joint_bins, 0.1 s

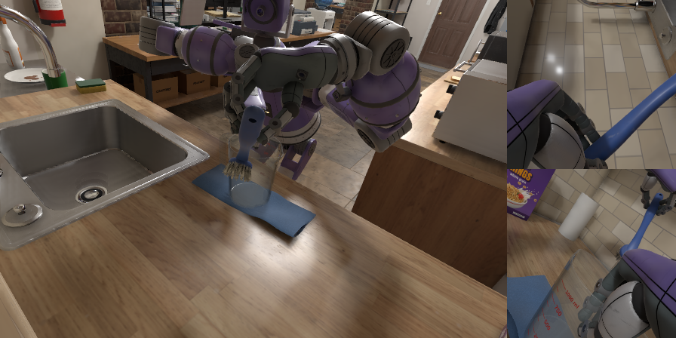R joints 133 2 -88 113 -135 68 -100, 413 237 127, 26 26 -93, 66 66 37, 0, tips 15 38 124, 22 52 125, 4 52 125, -12 60 121. L joints 112 63 -36 80 87 -62 -68, 647 404 307, 80 24 -54, -41 89 -22, 19, tips 15 -30 124, 20 -64 125, 4 -64 125, -12 -60 121. Torso joints 361. Camera 912 606 472, -67 -48 -56, -64 76 11

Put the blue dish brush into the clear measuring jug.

127 128 127 129 126 128 129 0 128 128 128 128 128 128 128 128 128 128 128 128 128 128 128 128 128 128 128 11 128 128 128 128 128 128 128 128 128 128 128 128 128
